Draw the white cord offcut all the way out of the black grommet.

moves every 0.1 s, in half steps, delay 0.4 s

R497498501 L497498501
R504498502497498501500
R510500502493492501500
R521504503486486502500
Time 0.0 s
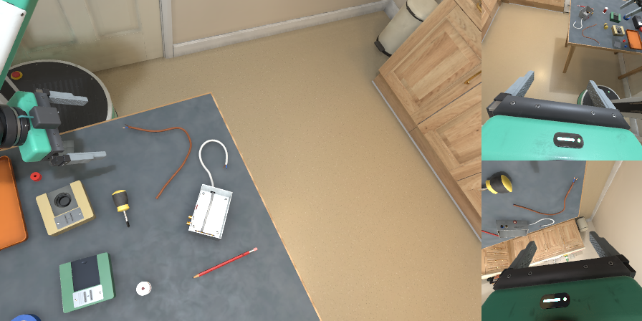C565 R451644323564566541460484590110e453551364 L479600496530566431407503462110e414643535

R531506503481482502500
R540506505479478503500
R541508506476476504500
R542508504475476506500
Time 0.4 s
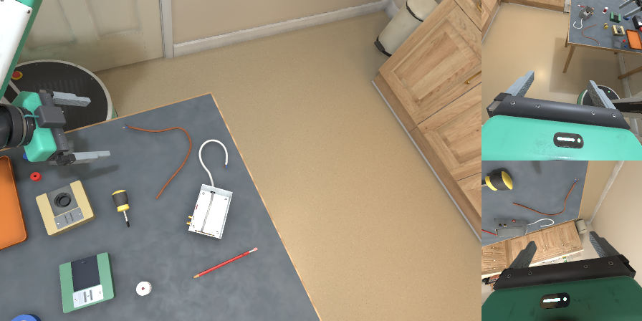C565 R453644324561568541456487589110e454551366 L479600496530566431407503462110e414643535

R543508502475476506500
R543508502474474504500
R543508502474474504493
R543508502474476504500
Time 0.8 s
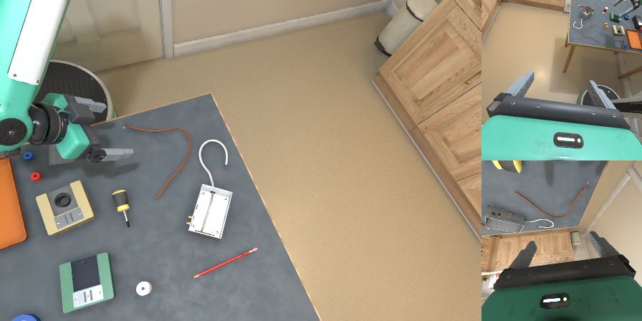C565 R460646324553575539443498582110e457555376 L479600496530566431407503462110e414643535

R543508502476476504489
R541510501476476504500
R542510499474476504490
R542510499474476504500
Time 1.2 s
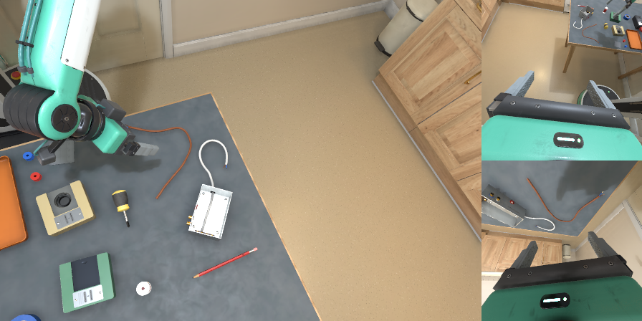C565 R470649324543584533428510568105e459560388 L479600496530566431407503462110e414643535

R542512499476476504488
R542514499475476506500
R543514498473474505489e503536532
R543514498474474504500
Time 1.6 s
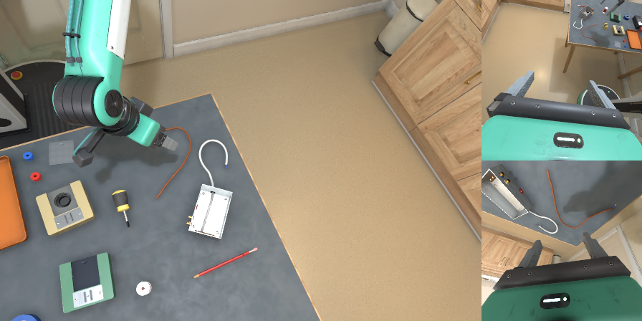C565 R480651324534591524416519551084e461568398 L479600496530566431407503462110e414643535

R541516497476476504491
R539520496476476504500
R539520496474476504492
R538522493474476504500
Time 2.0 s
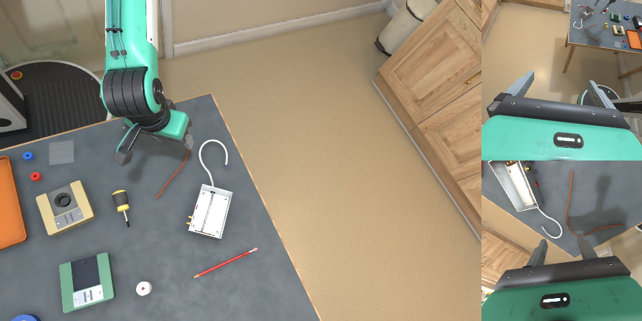C565 R492655324526596510406523526061e462576405 L479600496530566431407503462110e414643535

R536526492476476504496
R535528492476474504500
R533530491474474504500
R527534490474476504500
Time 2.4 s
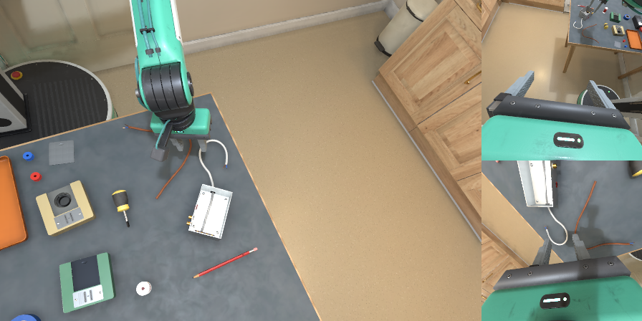C565 R501660322522598496402522504044e462585411 L479600496530566431407503462110e414643535

R523534488476478504500e499546511
R517534488483484503500e503534499
R513536491493492501500e505532494
R506526492
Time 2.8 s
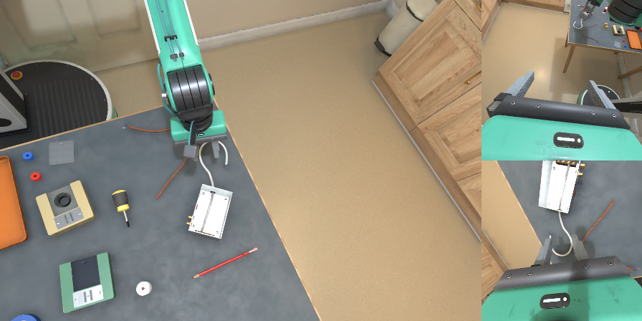C565 R508666320520597484403517483040e463595414 L479600496530566431407503462110e414643535

R502510496
hold
hold
hold
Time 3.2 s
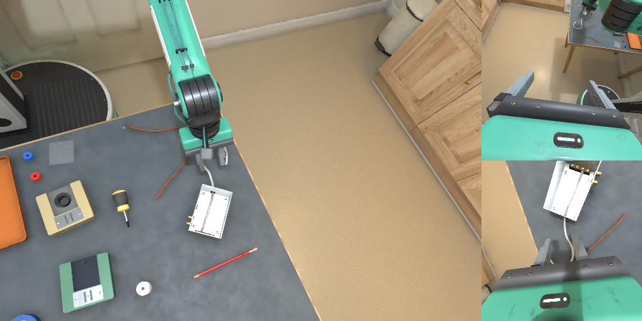C565 R513676318520595474405511470040e463603415 L479600496530566431407503462110e414643535

hold
hold
R496496500
hold
R496496500
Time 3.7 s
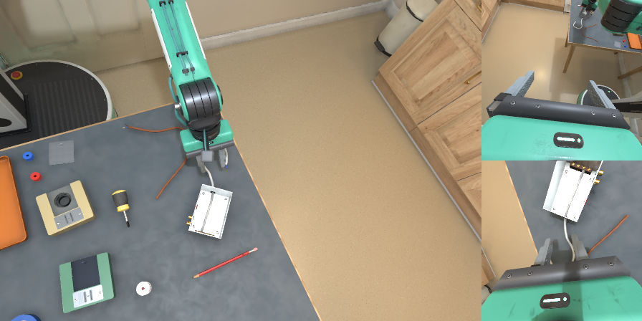C565 R513676317520594474405512470040e464604414 L479600496530566431407503462110e413643535

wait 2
R498510499500500500496
R496526498500500500488
R495542496
R498550495501500498495
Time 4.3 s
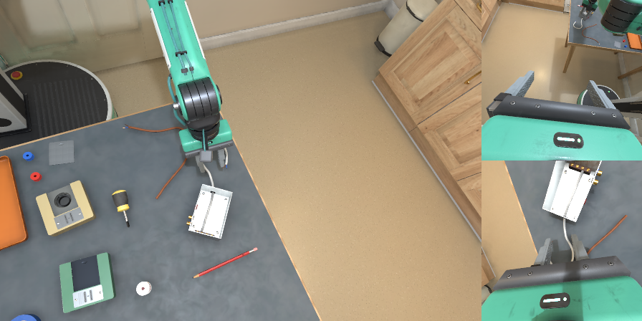C565 R512676317520594474405512470040e463604414 L479600496530566431407503462110e413643535

R500546496
R500538496500500500497
R501528494
R502520495
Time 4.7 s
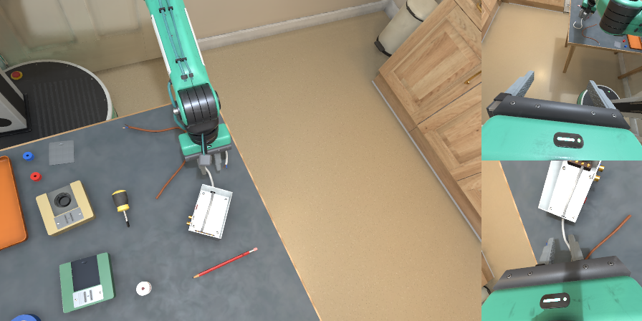C565 R512682317520595474405512470028e464608414 L479600496530566431407503462110e413643535

R501508498
hold
R498502499501498498480
hold
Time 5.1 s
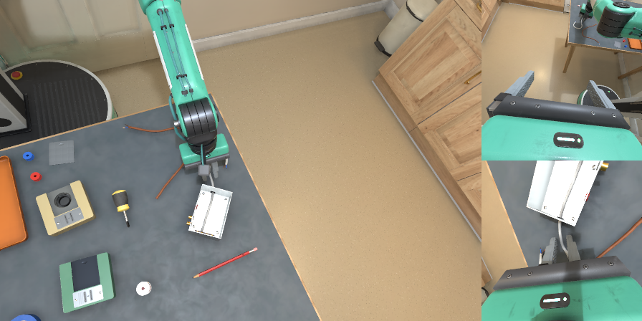C565 R512690316520595474405512470020e464614411 L479600496530566431407503462110e413643535

hold
hold
R497500501
R494496513
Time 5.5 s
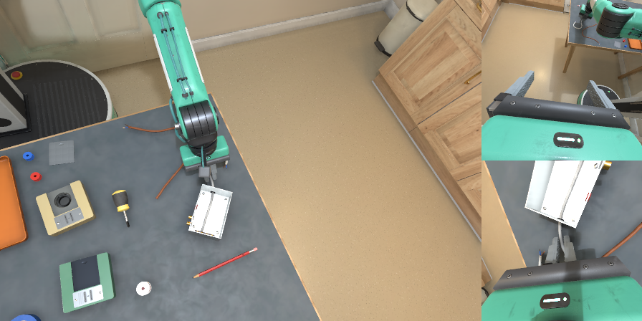C565 R513692315521594475406512469005e464614411 L479600496530566431407503462110e413643535

R490490531500498500500 L497498501
R488486550
R486486564500496500500
R484490569500494500500e476488557
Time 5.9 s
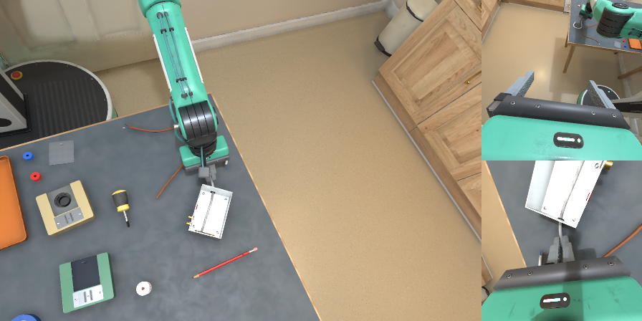C565 R513692315521594475406513469005e464614411 L479600496530566431407503462110e413643535

R484494569e472488556
R484498569501496503500
R485498570501494503500
R484504565502496501500
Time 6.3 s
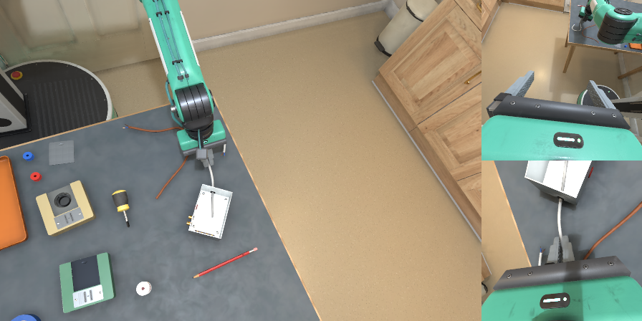C565 R511690327522594475407513467005e461613420 L479600497530566431407503462110e413643536

R486506560501496498500
R489508548500496500500
R491508533e485498519
R495504515
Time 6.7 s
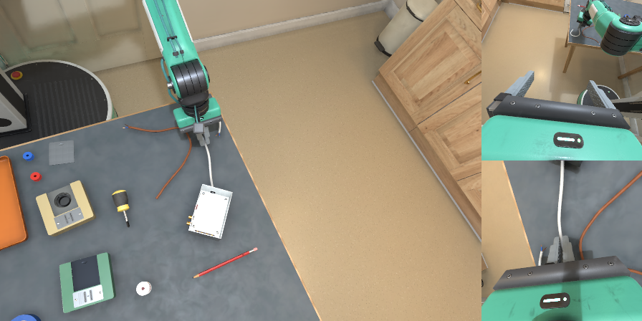C565 R508690341522595476408512464005e454611432 L479600496530566431407503463110e414643536

R498500504
hold
hold
hold
